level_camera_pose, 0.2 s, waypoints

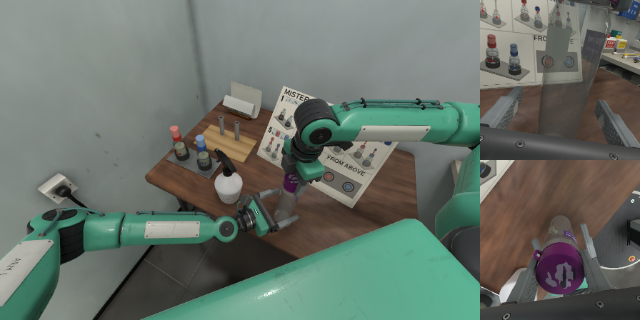R 146 461 309, 0 100 -1, 30 -1 -95, 51. L 140 579 308, 90 12 42, 42 0 -91, 96. Base. Head -18 49. Camera 667, 0 76 65, 100 0 0
R536615327500600499530499405051 L535645327590512542542500409096 B500500500 E500500

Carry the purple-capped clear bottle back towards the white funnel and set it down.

R536615327500600499531499405041 L528645322 E501499
